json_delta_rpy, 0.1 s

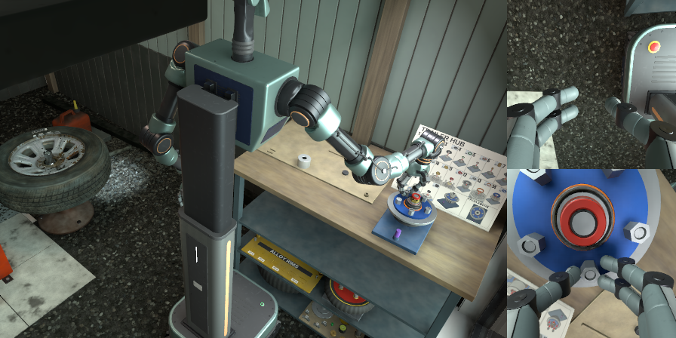R 501 -504 980, -6 6 -100, -71 70 9, 19, tips 0 -20 145, 12 18 147, -12 14 145. L 104 330 659, -2 12 -99, -8 -99 -12, 30, tips 0 24 145, 12 -23 147, -12 -23 147. Base. Camera -888 -731 2028, 64 45 -62, 61 -79 6

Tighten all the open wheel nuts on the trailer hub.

{"right": {"grip": 0.18, "thumb": {"thumb_x": 0.0, "thumb_y": 3.1, "thumb_z": 0.2}}, "left": {"grip": 0.24}}
